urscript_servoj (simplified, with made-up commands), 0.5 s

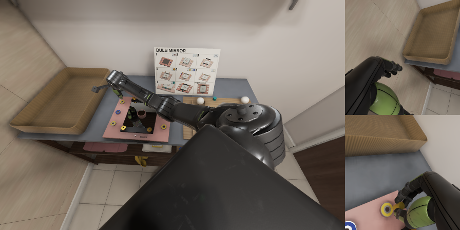R joints 51 6 -25 56 6 -69 29, 684 -172 77, 0 0 -100, 98 -18 0, 6, tips 15 37 124, 23 58 125, 6 57 125, -10 43 56, -22 41 51. L joints 114 62 -73 111 86 -97 48, 442 274 450, 0 0 -100, -100 0 0, 96, tips 15 12 123, 21 -106 124, 4 -106 125, -13 -107 122, -28 -104 102. Torso joints 461. Base. Head -44 55. Camera 76 -49 619, 41 -40 -82, -69 -72 0
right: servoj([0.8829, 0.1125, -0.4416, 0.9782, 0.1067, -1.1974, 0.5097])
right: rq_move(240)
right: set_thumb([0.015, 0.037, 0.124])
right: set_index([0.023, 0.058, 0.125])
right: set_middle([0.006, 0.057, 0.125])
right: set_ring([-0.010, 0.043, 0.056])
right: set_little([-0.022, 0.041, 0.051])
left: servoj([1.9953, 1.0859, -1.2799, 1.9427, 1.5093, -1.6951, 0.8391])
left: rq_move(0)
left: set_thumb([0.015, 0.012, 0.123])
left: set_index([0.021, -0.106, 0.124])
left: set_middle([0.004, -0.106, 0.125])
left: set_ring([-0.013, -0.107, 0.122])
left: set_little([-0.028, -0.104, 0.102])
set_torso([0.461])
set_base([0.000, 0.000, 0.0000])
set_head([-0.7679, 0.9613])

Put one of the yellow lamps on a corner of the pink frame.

right: servoj([0.8432, 0.1068, -0.4499, 0.9837, 0.0756, -1.1322, 0.5429])
right: rq_move(255)
right: set_thumb([0.016, 0.054, 0.118])
right: set_index([0.022, 0.049, 0.122])
right: set_middle([0.006, 0.050, 0.122])
right: set_little([-0.021, 0.041, 0.051])
set_base([0.000, 0.000, -0.0004])
set_head([-0.7653, 0.9605])
